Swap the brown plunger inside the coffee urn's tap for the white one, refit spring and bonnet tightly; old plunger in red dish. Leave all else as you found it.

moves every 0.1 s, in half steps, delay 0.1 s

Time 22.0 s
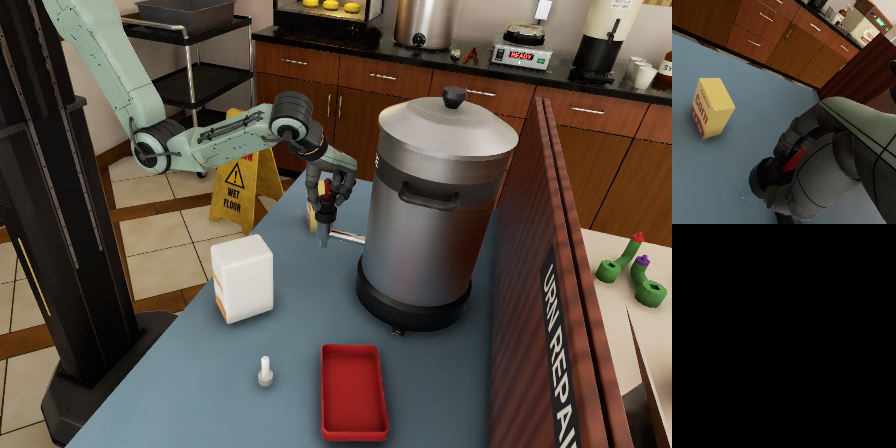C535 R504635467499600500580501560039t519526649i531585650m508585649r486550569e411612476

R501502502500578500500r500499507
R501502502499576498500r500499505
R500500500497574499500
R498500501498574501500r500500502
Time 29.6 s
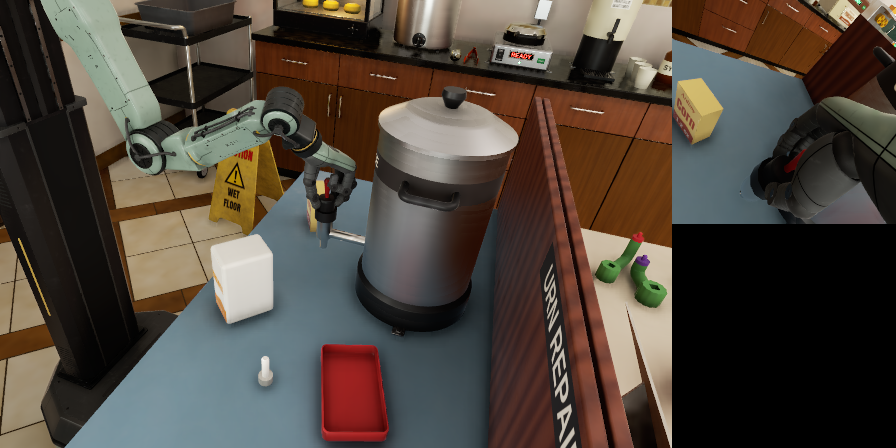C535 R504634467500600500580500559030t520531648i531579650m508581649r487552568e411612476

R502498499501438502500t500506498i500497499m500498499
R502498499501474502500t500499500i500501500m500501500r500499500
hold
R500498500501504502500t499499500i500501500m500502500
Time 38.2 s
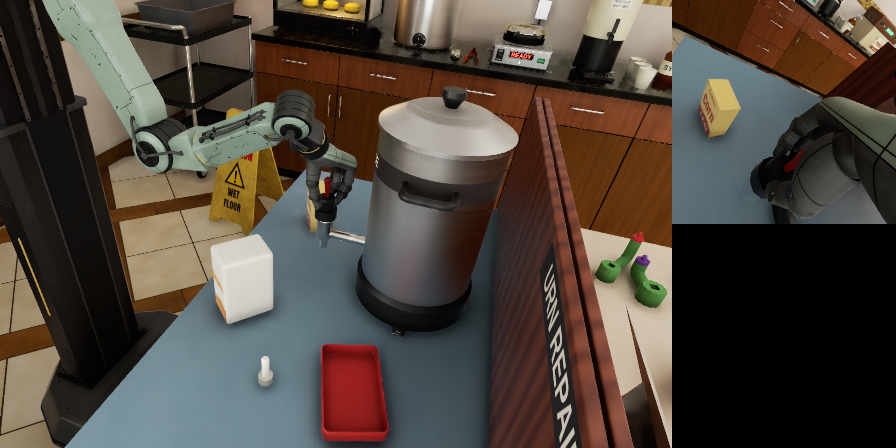C535 R504634467500600499564501577028t520532648i531580649m507580649r487552568e414610474

R501494502502474499500
R501494502
hold
R500500500500500500500
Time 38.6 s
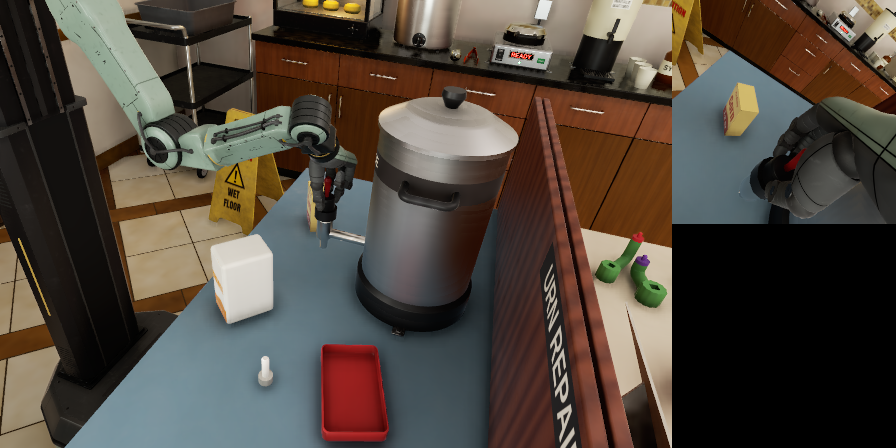C535 R504634466500600500547500588028t521532648i531580649m507580649r487552568e420606471

hold
Rt501536486
hold
hold
R500500500
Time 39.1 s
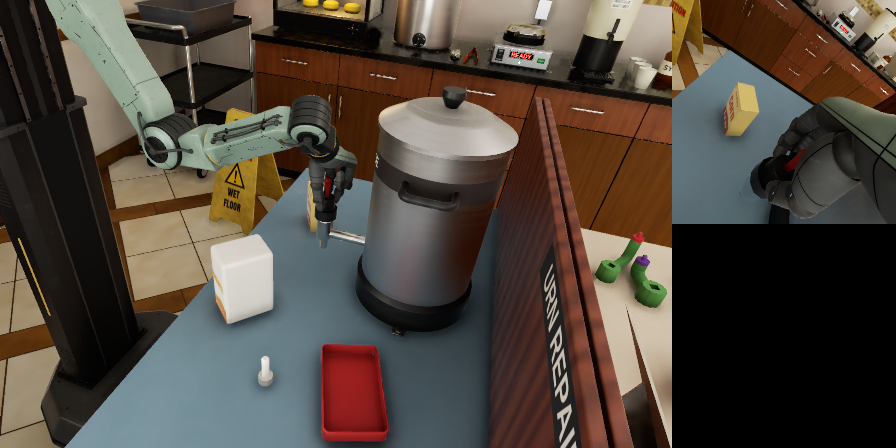C535 R504634466500600500547500588028t520533648i531580649m507580649r487552568e420606471

hold
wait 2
R503496501t501523493i499490497m500489496
R503494501501498502500t500504499i500498499m500498499
Rt500499500i500501500m500501500
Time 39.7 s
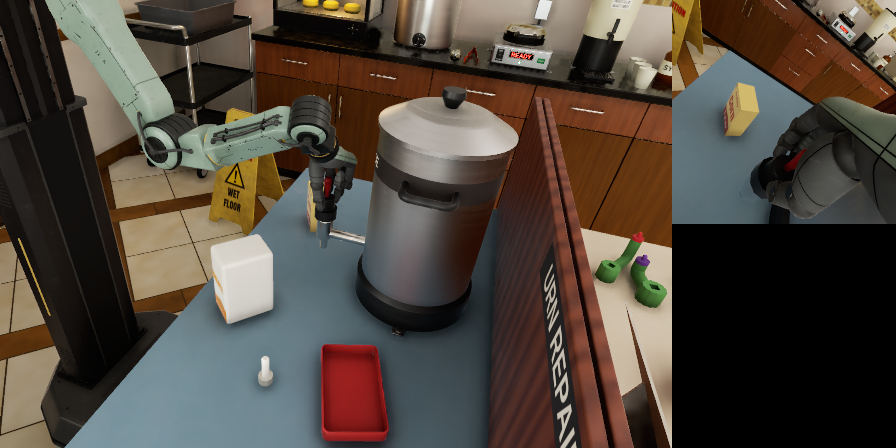C535 R504634466500600500548500588028t520532648i531580649m507580650r487552568e420606471

R501496502500498500500
Rt499500500i499501500m500501500
R500500500500506500500
R500502500500540500500t499498499i500504500m500504500
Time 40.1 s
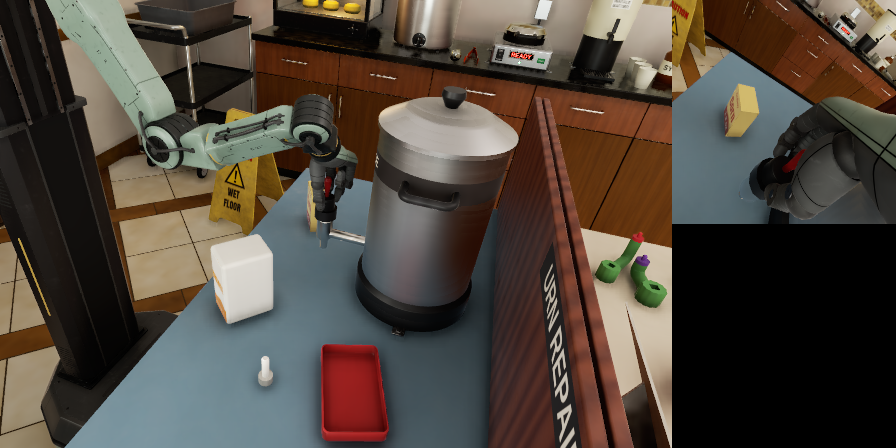C535 R504633467500600500546500589033t520529649i531581649m507582650r487552568e421606470

R500502500500574500500t500494499i500506500m500505500r500498505
R498500501500586500500t500494500i500506501r500499506
R496500502500586500500t500497501m501502500r500499506
R498500501499584498500t500500501i500500501r500499506
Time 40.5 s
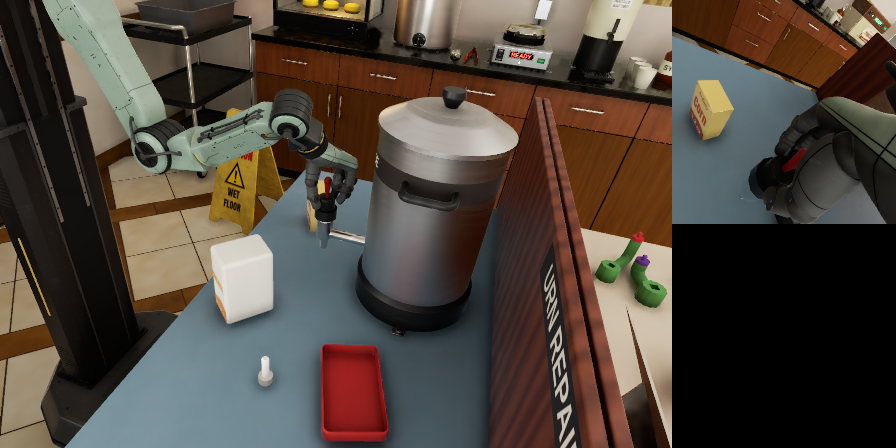C535 R504634467499600500581500559043t519524648i531587650m507587650r487551572e411612475

R500502500497580499500i500499500r500498505
R500502500498576501500r500498504
R500500500500574500500
R500500500499574498500
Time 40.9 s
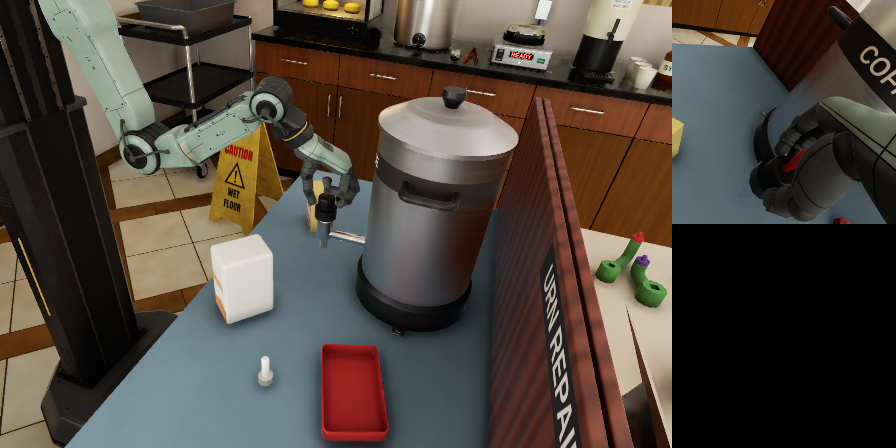C535 R504634467499600501600501501044t519524649i530587650m508587650r487549578e402617484

R500502500497574499500r500500501
R500500500498576501500
R500500500498578501500
R500502500498578501500t500502500i500498500m500499500
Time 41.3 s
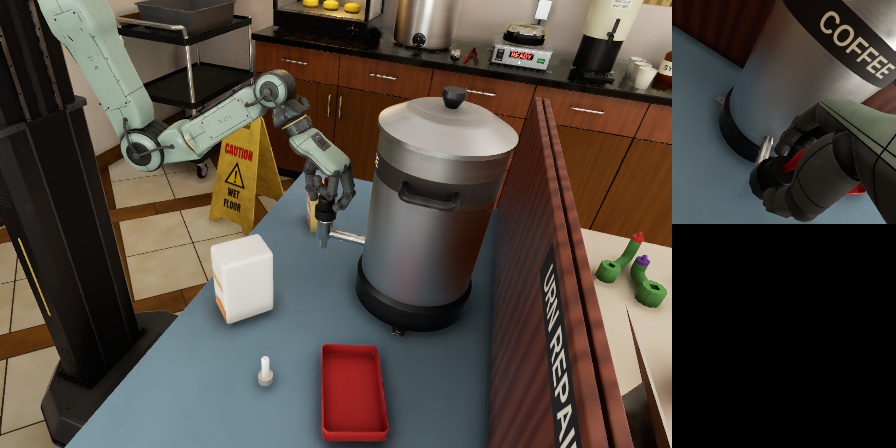C535 R504634467500600501585500447044t519524649i531588650m508587650r487548580e401618489

R500502500499580503500t500506500i500494500m500495500
R500500500499582503500
R501498502498568501500t500505500i500495500m500495500
R501500502498536501500t500504499i500498499m500498499
